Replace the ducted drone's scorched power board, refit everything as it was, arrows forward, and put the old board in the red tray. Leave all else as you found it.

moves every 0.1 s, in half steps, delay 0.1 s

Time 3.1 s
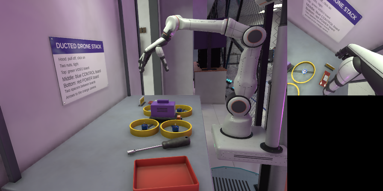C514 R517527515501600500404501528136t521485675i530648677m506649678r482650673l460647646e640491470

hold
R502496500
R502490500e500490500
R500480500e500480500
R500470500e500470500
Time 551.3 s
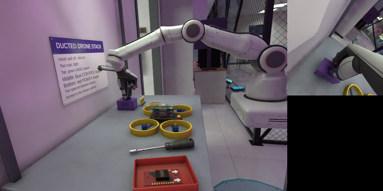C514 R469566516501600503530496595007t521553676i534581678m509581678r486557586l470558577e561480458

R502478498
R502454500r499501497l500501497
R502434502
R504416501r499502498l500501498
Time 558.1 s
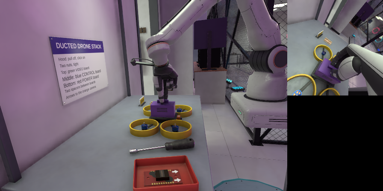C514 R522559456501600503529497596013t520549677i534584678m509584678r486561579l469560572e600437433

Rt501490499i500507500m500507500r500496505l500498504
R502494500t501494500r500497510l501497508
R502482500l500499505
R506466501t500497500i500504500m500504500r500499505l500500504
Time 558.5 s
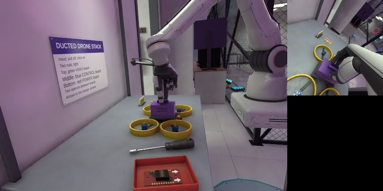C514 R522557456501600503529497596029t521541677i534590678m509591678r486557589l469557580e601437433

R512446500t500492500i500510500m500509500r500500503l500500502
R525436499t500486500i500515500m500514500r500500503l501500502
R548436496t500488500i500513500m500512500r500500503l501500502
R567444493t500492500l501500502
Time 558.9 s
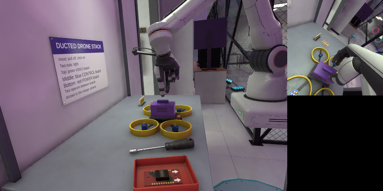C514 R527545455501600503529497596054t521529677i534605678m509604678r486557593l469557582e611433434

R575444491l500499502
R573446491
R571448490l500499501
R563456493
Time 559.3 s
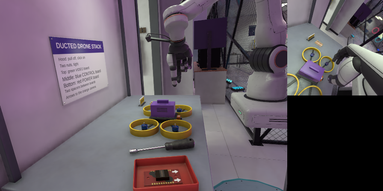C514 R542533453500600503529497596060t521526677i534607678m509607678r486557594l469556584e630428437

R546470497
R527482499
R512492500l501500500
hold
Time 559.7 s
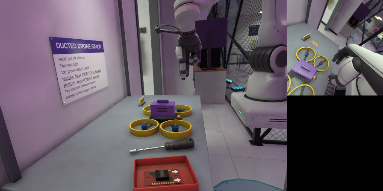C514 R549528452500600503529497596060t521526677i534607678m509607678r486557594l469555584e637428439

hold
hold
hold
hold
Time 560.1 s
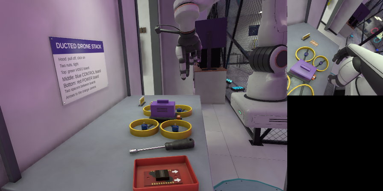C514 R549529452501600503529496596060t521526677i534607678m509607678r486557594l470556584e637428438

hold
hold
hold
hold
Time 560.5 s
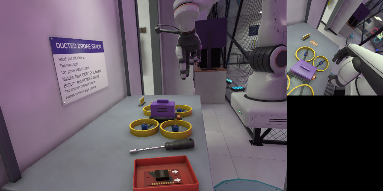C514 R549529452501600503529496595060t521526677i534607678m509607678r486557594l470556584e637428438

hold
hold
hold
hold
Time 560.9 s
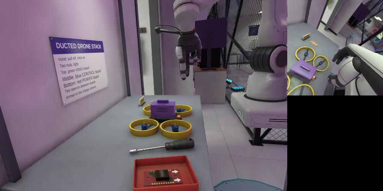C514 R549529452501600503529496595060t521526677i534607678m509607678r486557594l470556584e637428438

done
